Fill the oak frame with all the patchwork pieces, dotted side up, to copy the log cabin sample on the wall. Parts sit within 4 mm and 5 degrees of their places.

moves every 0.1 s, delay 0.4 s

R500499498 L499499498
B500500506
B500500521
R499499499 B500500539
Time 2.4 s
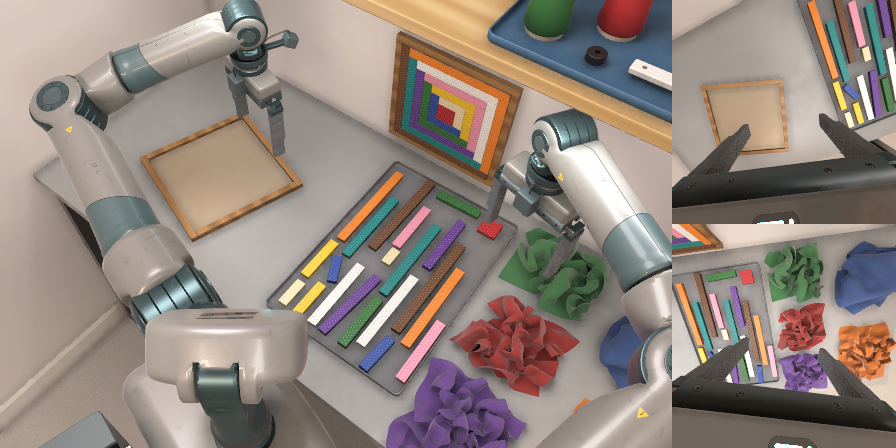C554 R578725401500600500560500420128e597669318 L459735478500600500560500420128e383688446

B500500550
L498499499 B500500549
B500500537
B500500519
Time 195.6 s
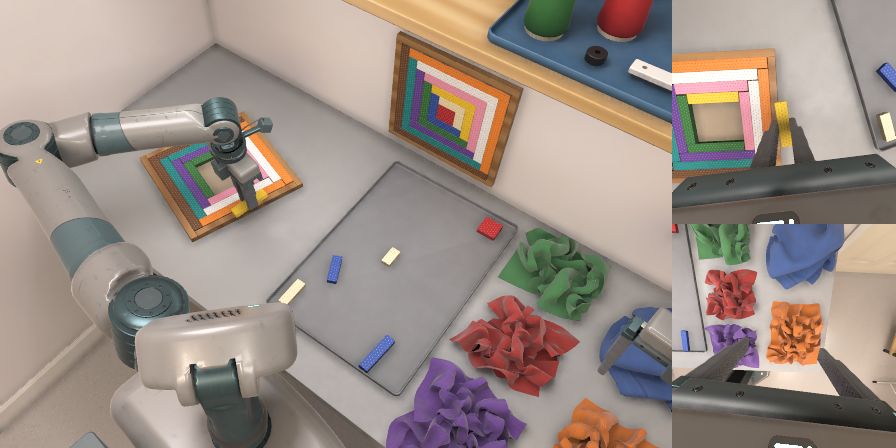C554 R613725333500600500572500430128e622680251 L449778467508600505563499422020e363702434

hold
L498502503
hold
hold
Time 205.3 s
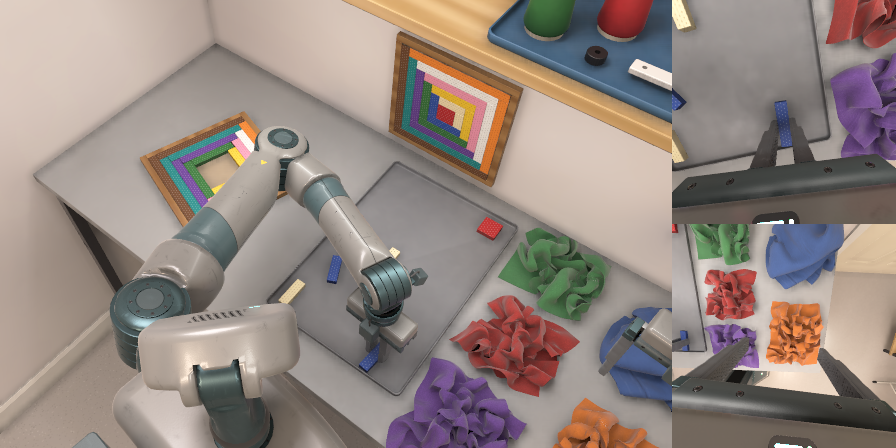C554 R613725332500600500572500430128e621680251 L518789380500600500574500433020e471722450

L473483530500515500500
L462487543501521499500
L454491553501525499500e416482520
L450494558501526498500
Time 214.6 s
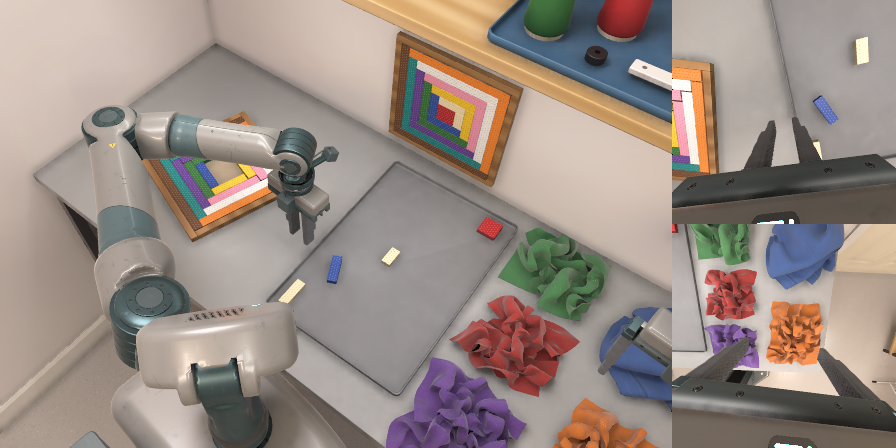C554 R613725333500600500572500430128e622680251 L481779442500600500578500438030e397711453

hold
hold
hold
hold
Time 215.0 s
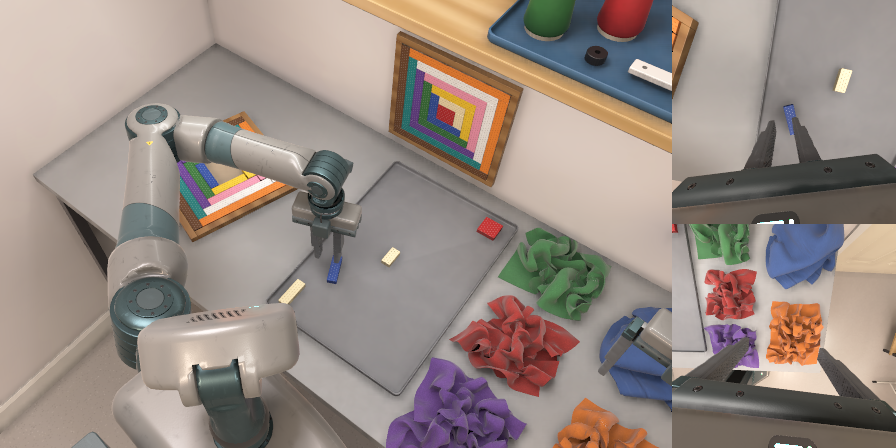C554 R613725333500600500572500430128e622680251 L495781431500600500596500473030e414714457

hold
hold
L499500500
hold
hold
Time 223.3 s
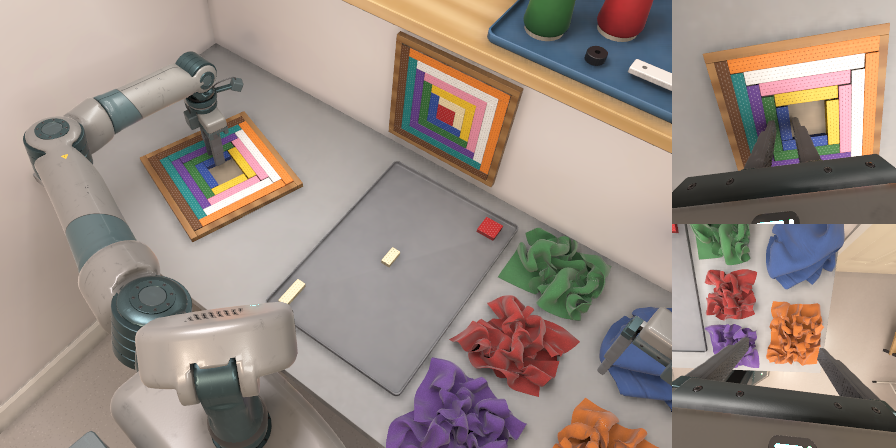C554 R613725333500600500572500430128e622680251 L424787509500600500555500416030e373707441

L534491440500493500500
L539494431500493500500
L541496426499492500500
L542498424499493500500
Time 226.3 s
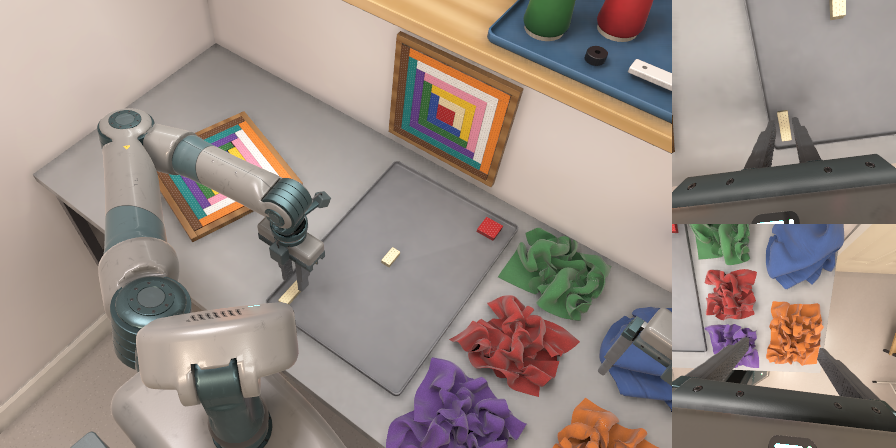C554 R613725333500600500572500430128e622680251 L477782417500600500580500439030e400714454

L499509499
hold
hold
hold
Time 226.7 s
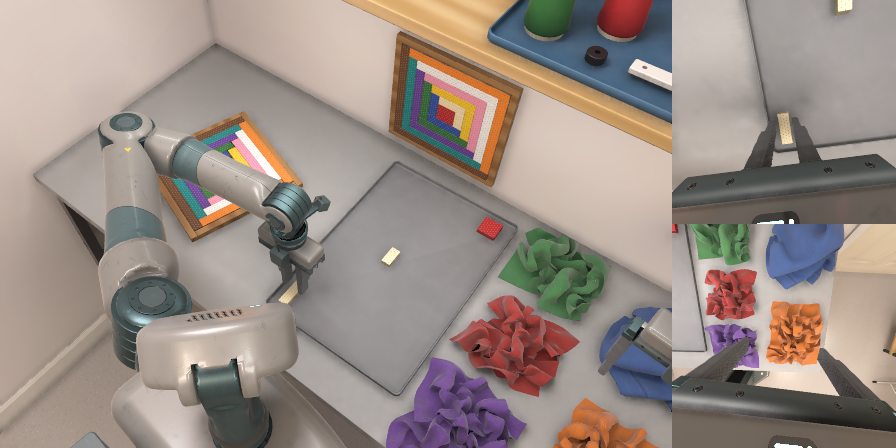C554 R613725333500600500572500430128e622680251 L476787417500600500580500440030e400716453

L500499499500500500469
hold
hold
hold
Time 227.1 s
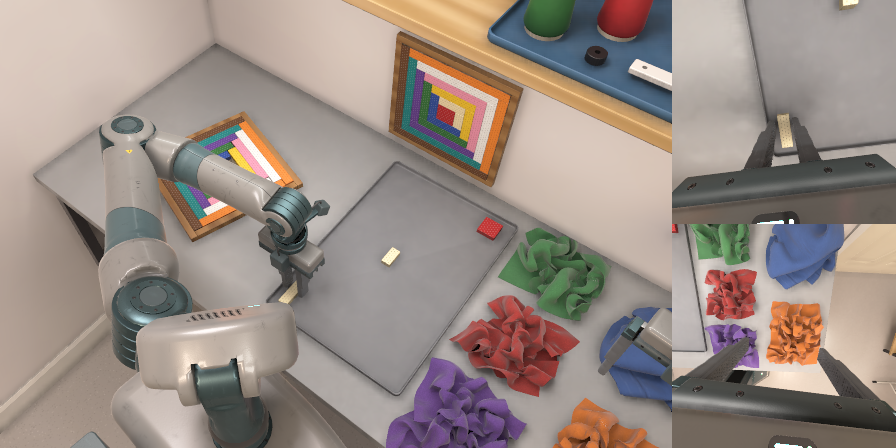C554 R613725333500600500572500430128e622680251 L476789417500600500580500440030e400717453

L499497500
L499488500
L499477501500501500500
L497473505500505499500
L493476512501511499500
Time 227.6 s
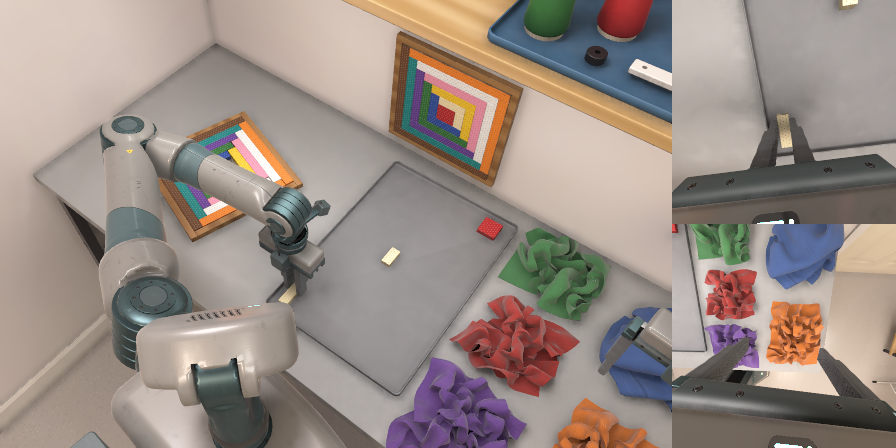C554 R613725333500600500572500430128e622680251 L476789417500600500580500440020e400717453

L487483525501520499500
L482487537501527499500
L478491546501531499500
L476494550502533498500
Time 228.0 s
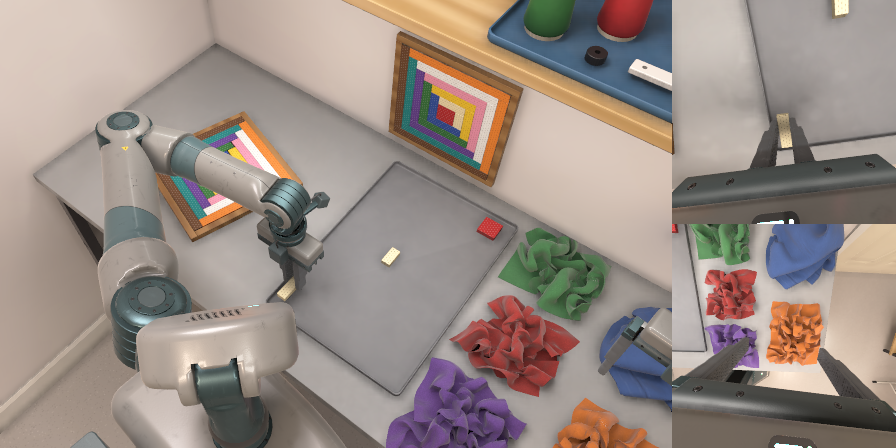C554 R613725333500600500572500430128e622680251 L476782418500600500578500438020e399715453

L475497551502534498500
L475498552502534497500
L475498552502534497500
L475499552502534497500
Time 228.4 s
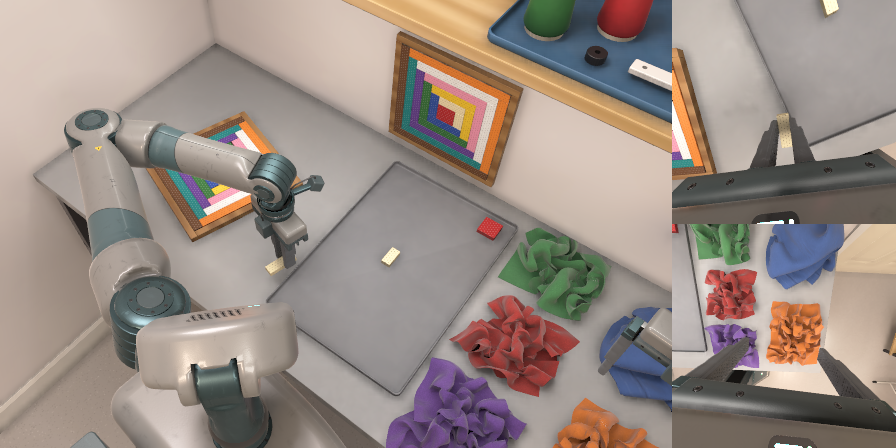C554 R613725333500600500572500430128e622680251 L470778431502600500556499417020e388710449

L475499551502534498500
L475499551501534498500
L475499551501534498500
L475499551500534497500
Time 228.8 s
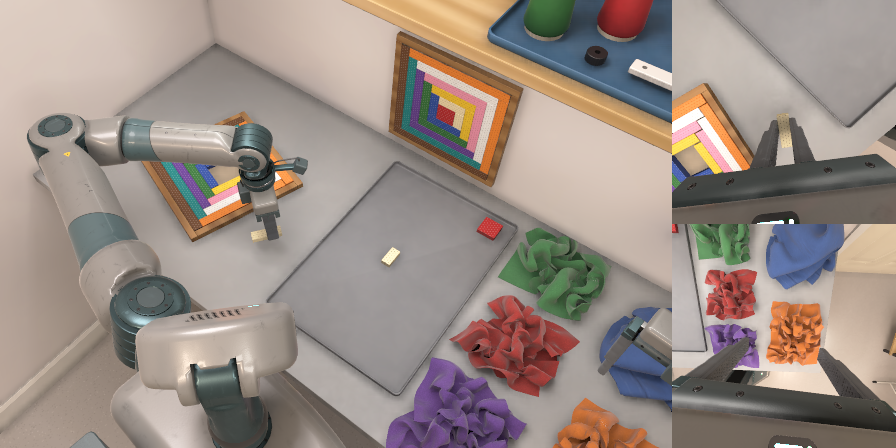C554 R613725333500600500572500430128e622680251 L462778448505600500520499402020e375706443

L475499551500534497500
L475499551500534498500
L474499550500535498500
L475499549500534498500
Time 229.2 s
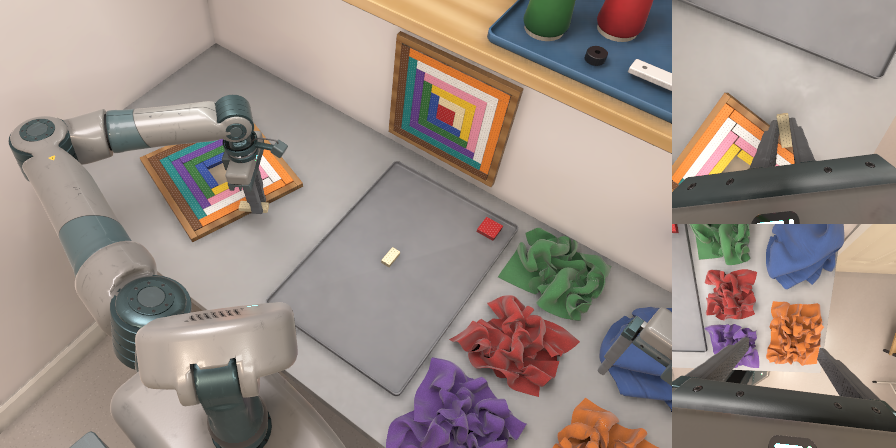C554 R613725333500600500572500430128e622680251 L454778466508600498480499402020e369705439

L476502546500533498500e515502511
L478506542500530499500e518502512
L483510533501523499500
L488512523501516500500
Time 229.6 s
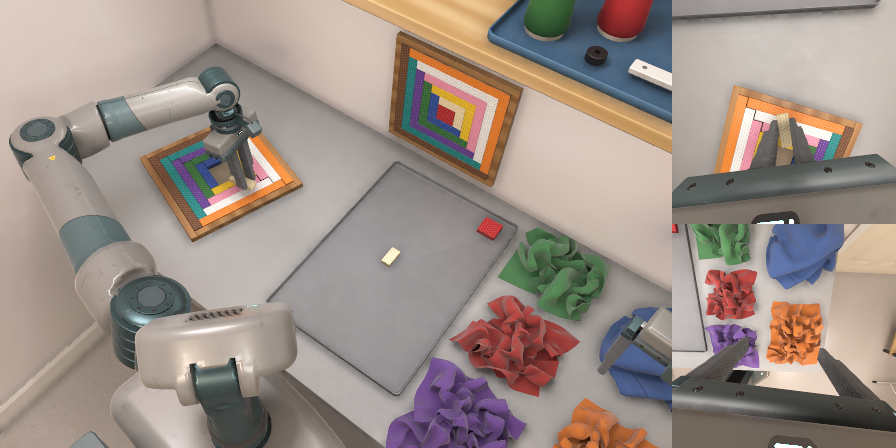C554 R613725333500600500572500430128e622680251 L445778483509599493443499418020e369705439

L494509512
L497504504
hold
hold
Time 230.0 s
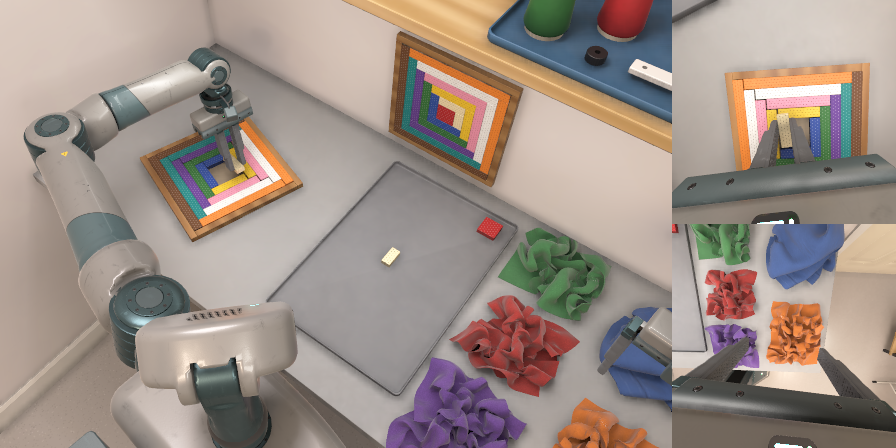C554 R613725333500600500572500430128e622680251 L438780497509599489420500440020e374705442

hold
hold
hold
hold
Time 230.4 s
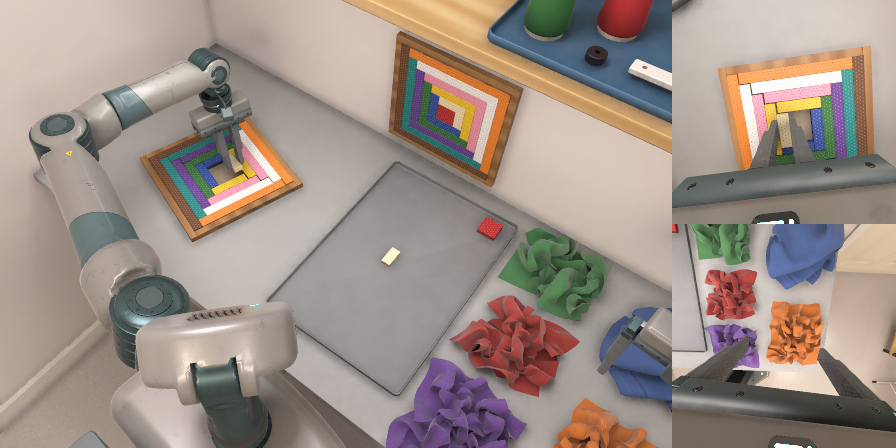C554 R613725333500600500572500430128e622680251 L437782500507599489417500444020e375706443

L501498498
hold
hold
L500498499
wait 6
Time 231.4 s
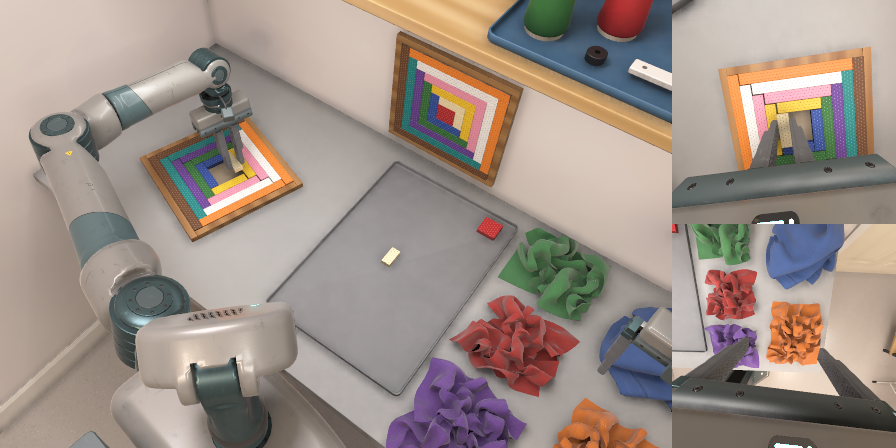C554 R613725333500600500572500430128e622680251 L437782499508599489417500444020e375706443

hold
L499505500
L498509500500501500500
L498510501
L498505502
L499501502502500501500
L499500500504500502500
L500503499507500505500
L500506498510500507500
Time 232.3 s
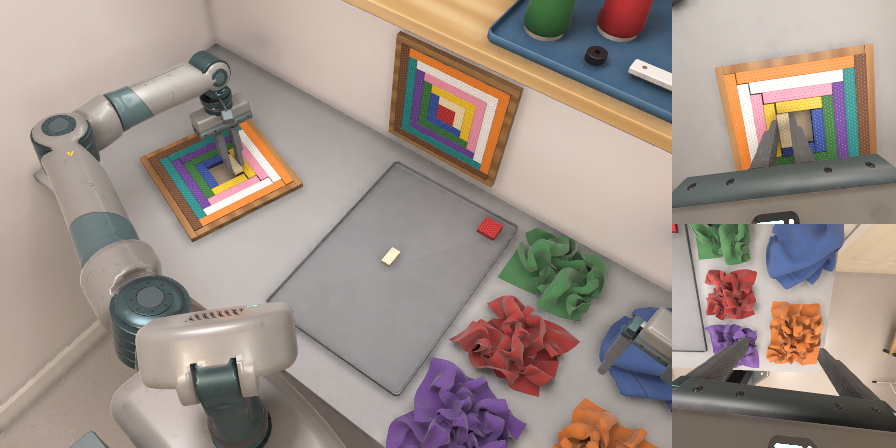C554 R613725333500600500572500430128e622680251 L437785500507599489417500444020e376707443

L501506499508500506500
L502503500505500503500
L502500500
hold
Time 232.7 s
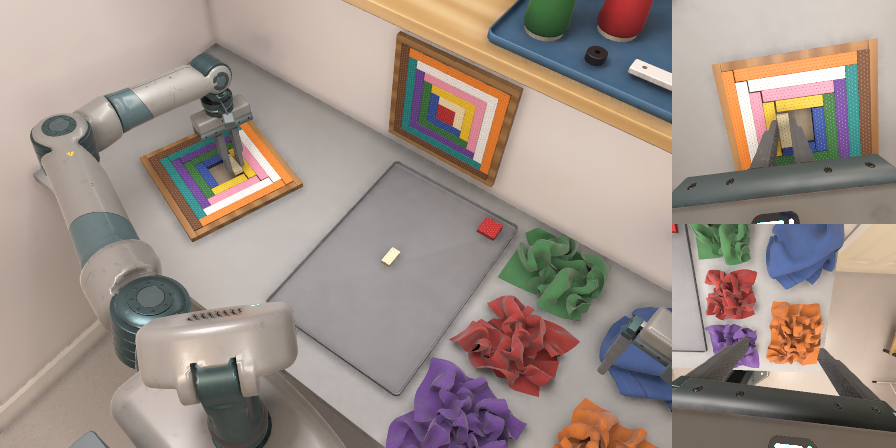C554 R613725333500600500572500430128e622680251 L436786500505600492417500445020e375707443

hold
L500499499500500500510
hold
L500499499
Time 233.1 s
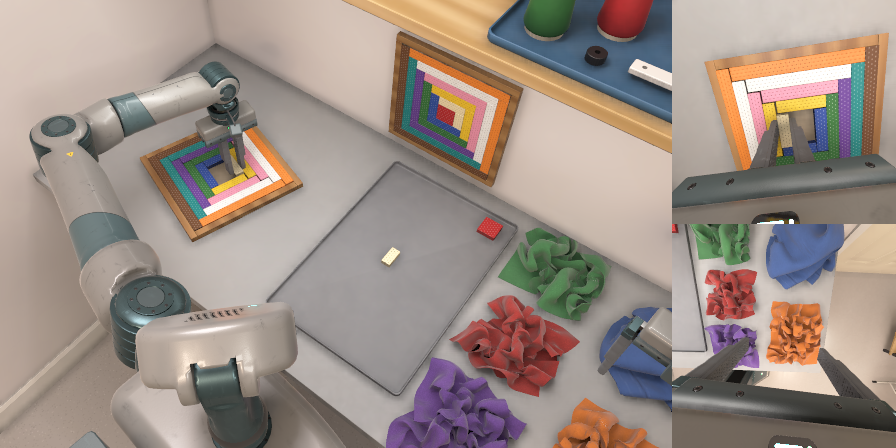C554 R613725333500600500572500430128e622680251 L437788500500600500417500445020e375707443

hold
L500497499
L500489499
L501480498500499500500
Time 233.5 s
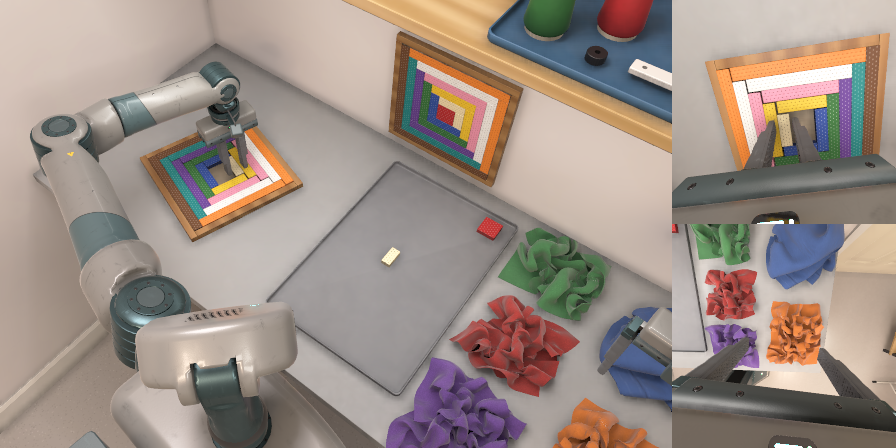C554 R613725333500600500572500430128e622680251 L437788500500600500417500445030e375707443

L507477494501494500500
L516480487501488500500
L532485477500478500500
L546490467500470500500
L557493460499465500500
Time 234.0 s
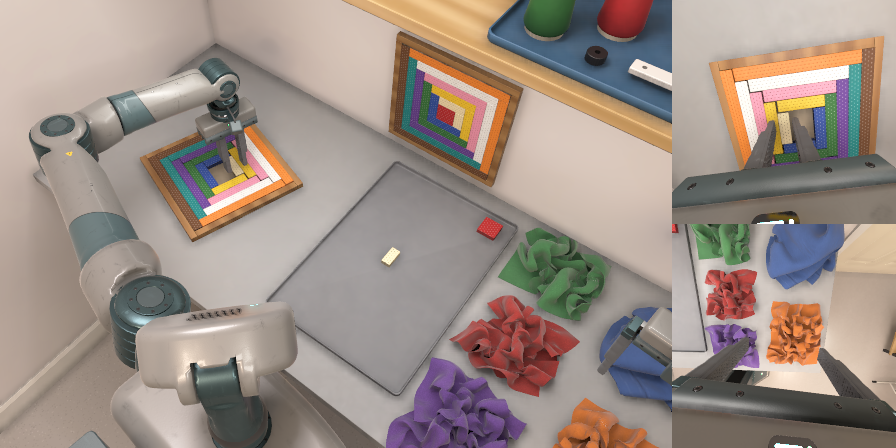C554 R613725333500600500572500430128e622680251 L437784500500600499417500444030e375707443

L562495456500463500500e530503516
L563497454499462500500e534504517
L563498453500462500500e539504518
L563498453499462500500
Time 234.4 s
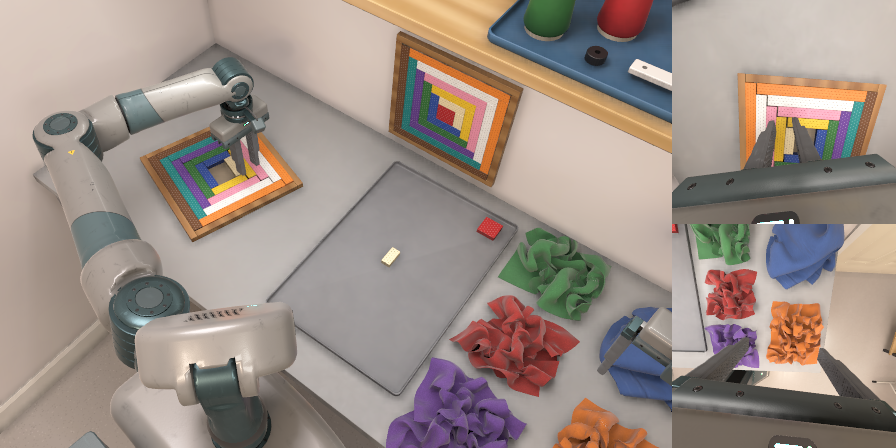C554 R613725333500600500572500430128e622680251 L448780493500600500434500425030e377706444

L564498454500462500500
L564498454499462499500
L564499454500462499500
L564499454499461499500e559509513
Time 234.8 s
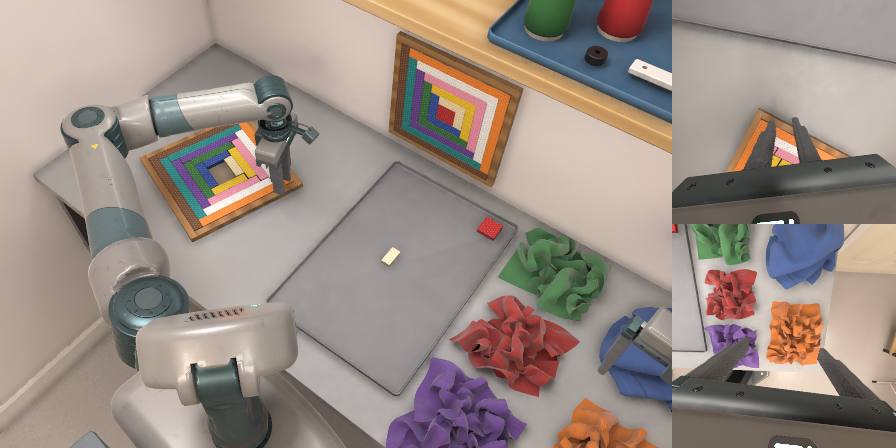C554 R613725333500600500572500430128e622680251 L470779478500600500473500404030e387708449

L564499454500461500500e565508511
L564499454500462500500e568508508
L563500454500462500500e568507505
L559502457500464499500
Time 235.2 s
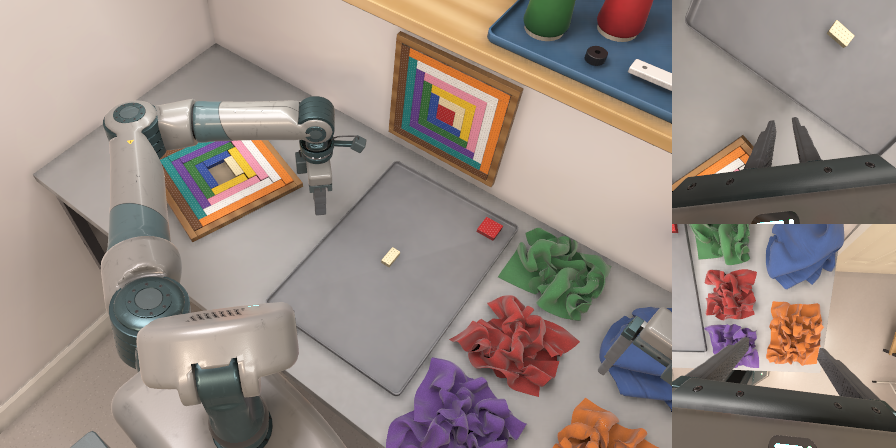C554 R613725333500600500572500430128e622680251 L489779465500600500511500401030e404711455

L553505461499467499500
L541508469499474499500
L529509478499483499500
L515507488500491499500
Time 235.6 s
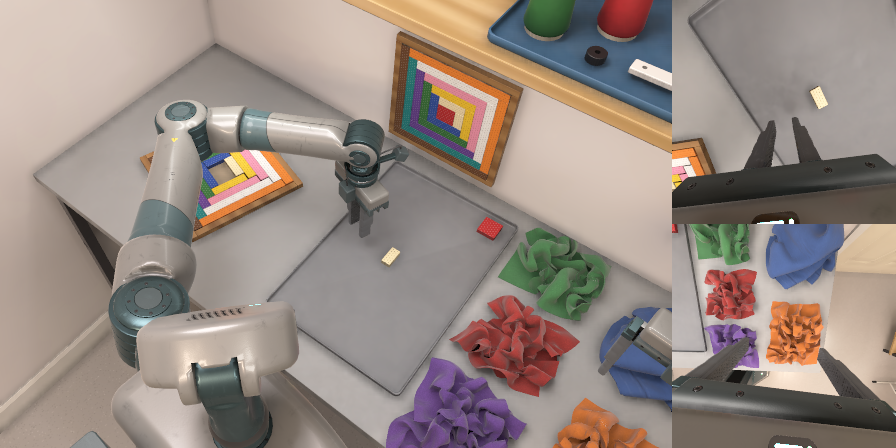C554 R613725333500600500572500430128e622680251 L513779447499600501558501418030e426713458

L506503495
hold
L499499500500500500500
L499499500
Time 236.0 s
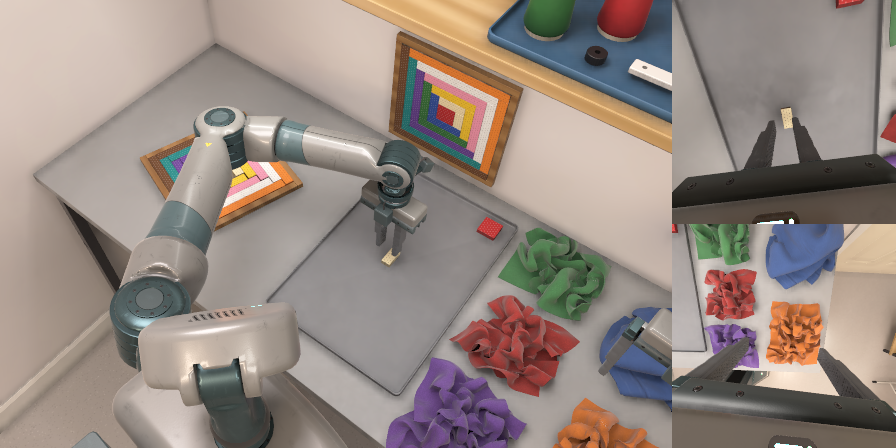C554 R613725332500600500572500430128e621680251 L527782438500600500579500438030e443716457

hold
L499504500
L499513500500499500500
L498519500
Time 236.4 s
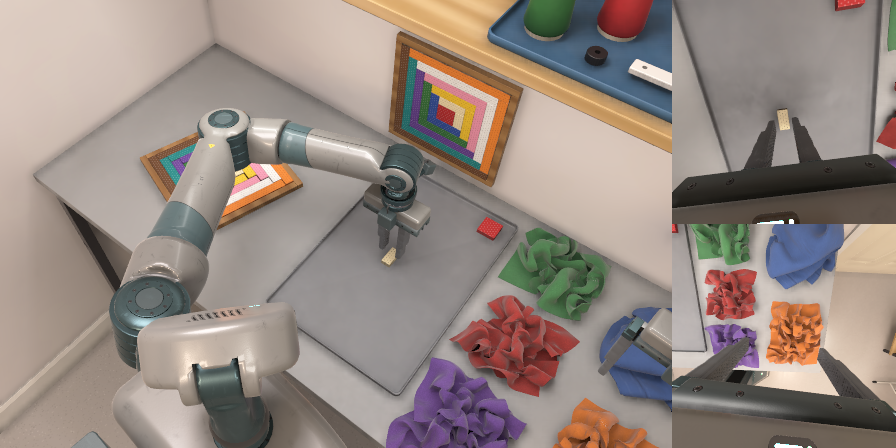C554 R613725332500600500572500430128e621680251 L528782437500600500580500440030e445717457

L499518500
L499512500
hold
hold
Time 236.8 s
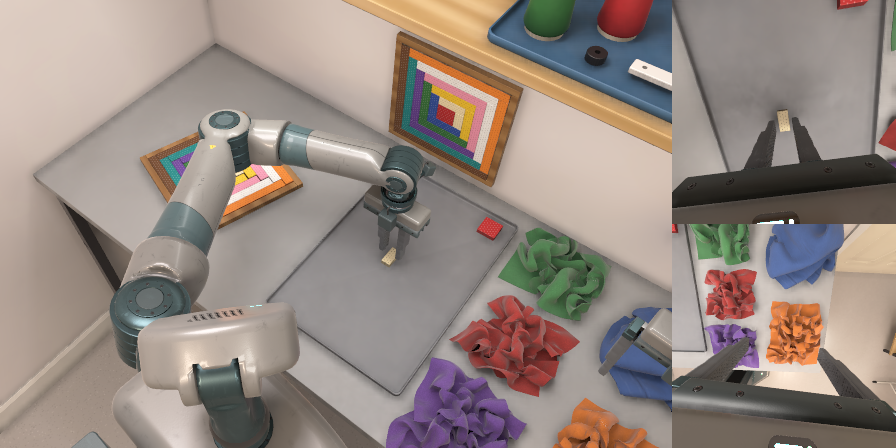C554 R613725332500600500572500430128e621680251 L528785437500600500580500440030e445718457

hold
hold
hold
L499500500
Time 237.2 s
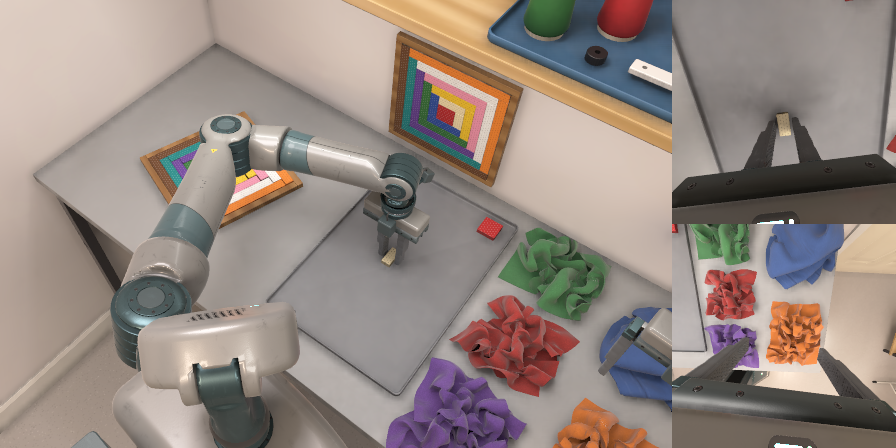C554 R613725332500600500572500430128e622680251 L528789437500600500580500440030e445721457

L498500500
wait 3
L499499500500500500469
hold
hold
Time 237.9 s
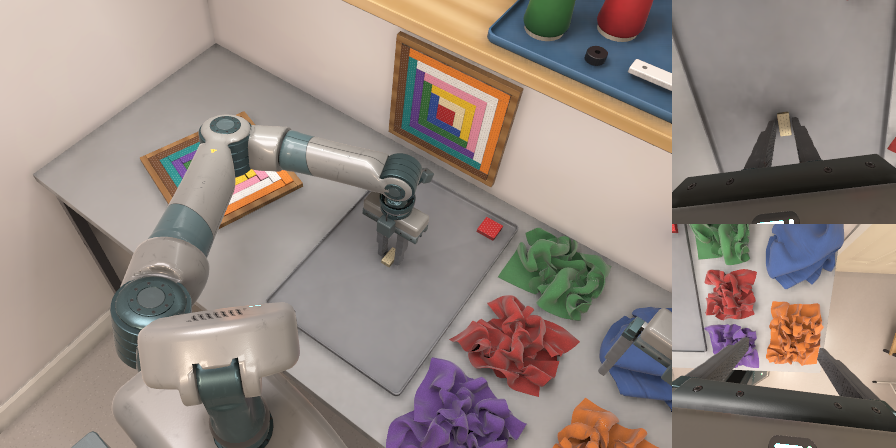C554 R613725332500600500572500430128e621680251 L528789437500600500580500440030e445721457

hold
L499498500
L499488500
L498477500
L491474504500501499500
L482478509500502500500
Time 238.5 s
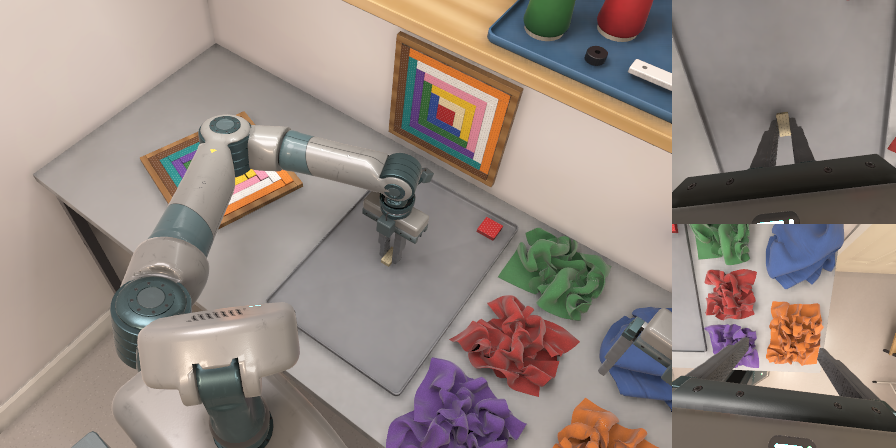C554 R613725332500600500572500430128e621680251 L528789437500600500580500440020e445721457

L465486520500504500500e464487505
L451491528500506500500
L439494535500507500500
L433495538500507500500
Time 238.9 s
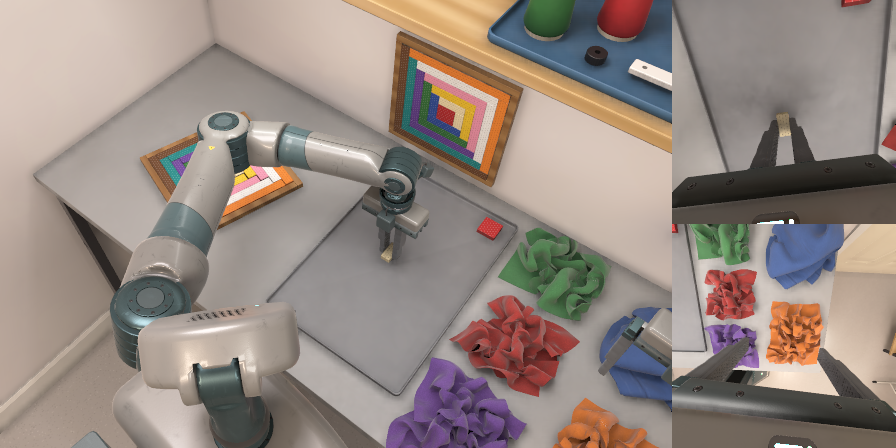C554 R613725332500600500572500430128e621680251 L527784438500600500580500440020e444718457

L431497539500506500500
L431498540500506501500
L431499539500507501500
L431499539500507501500
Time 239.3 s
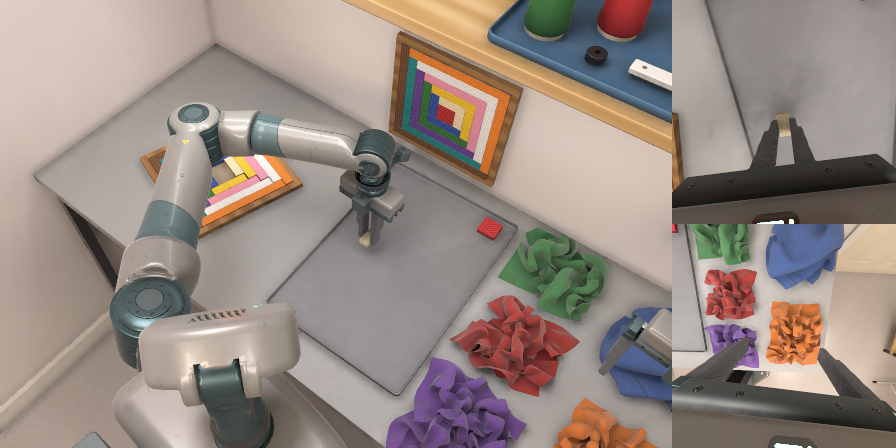C554 R613725332500600500572500430128e622680251 L513780446500600500576500436020e429714458

L431500539500507500500e443487482
L431499540500506500500
L431499540501506500500
L431499539501507500500
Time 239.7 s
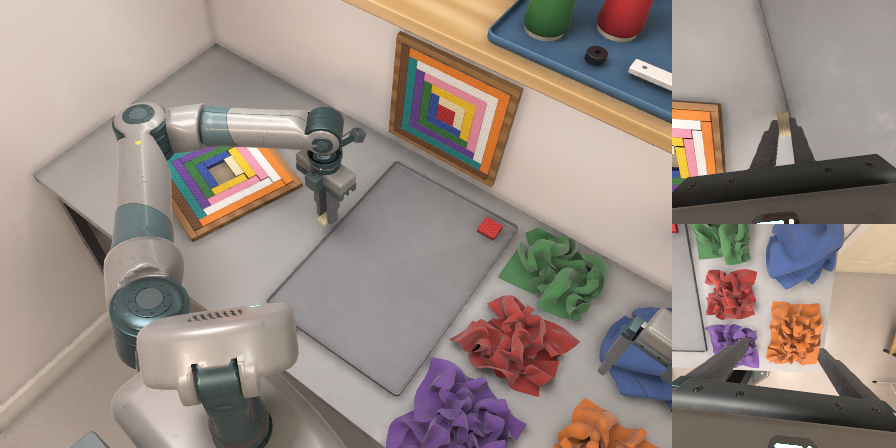C554 R613725333500600500572500430128e621680251 L493779458501600500572500431020e405712455

L431499539501507501500
L432499539500507501500
L436503537500506500500
L442507533501506500500
